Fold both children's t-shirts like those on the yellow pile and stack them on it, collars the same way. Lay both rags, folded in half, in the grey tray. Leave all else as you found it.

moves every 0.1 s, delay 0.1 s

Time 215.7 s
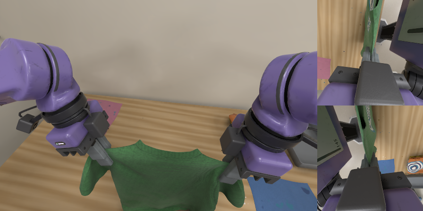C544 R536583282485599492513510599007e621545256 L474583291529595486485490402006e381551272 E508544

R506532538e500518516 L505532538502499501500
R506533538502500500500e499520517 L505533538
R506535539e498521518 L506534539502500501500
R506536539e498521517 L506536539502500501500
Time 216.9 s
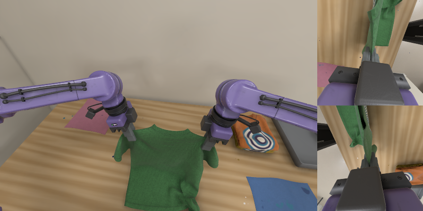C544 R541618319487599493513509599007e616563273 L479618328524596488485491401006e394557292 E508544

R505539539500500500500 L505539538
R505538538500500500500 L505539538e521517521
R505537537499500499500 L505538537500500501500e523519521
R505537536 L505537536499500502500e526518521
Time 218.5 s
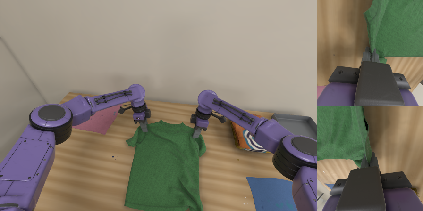C544 R547662360489598484513517598007e584588293 L484662369516597481485483403006e433582313 E508544

R501516515 L502516514
hold
hold
hold
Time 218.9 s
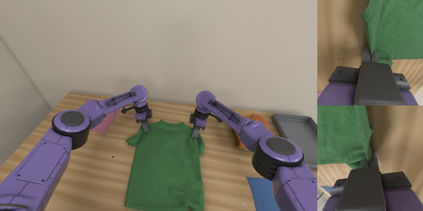C544 R547666364489598483512518598007e576591294 L485666372515597480485482403006e440586313 E508544

hold
hold
hold
hold
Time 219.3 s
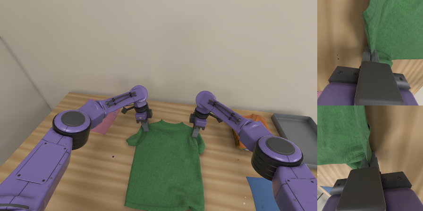C544 R547666364489598484512517598007e575591295 L485666373515597480485483403006e440586313 E508544

E498506
E491526
E481554
E472577
E471581
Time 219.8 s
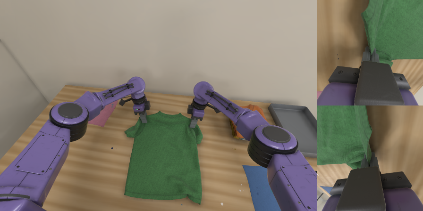C551 R541663368490598484508517598007e573589299 L479664373516597481490483402006e436584312 E505551

E478562
hold
hold
hold
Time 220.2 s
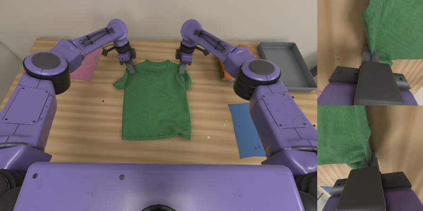C565 R530659374491598483500517598007e566584309 L466659375517597483498483402006e430579310 E500565

hold
hold
hold
R500500500500500500519 L500500500500500500520
hold
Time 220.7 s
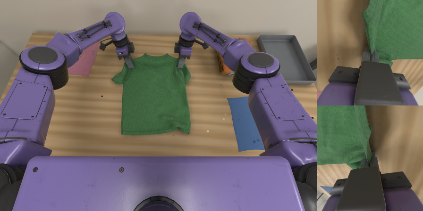C566 R529659375491598483499517598007e566584310 L466659375517597483498483402018e429579310 E500566

hold
hold
hold
hold
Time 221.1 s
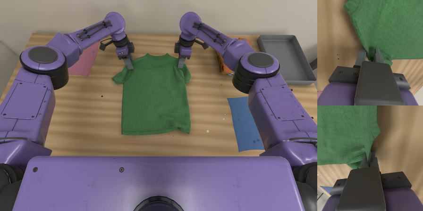C566 R529659375491598483499517598026e566584310 L466659375517597483498483402026e429579310 E500566

hold
hold
hold
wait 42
R502501504504501499500 L499501505504500501500
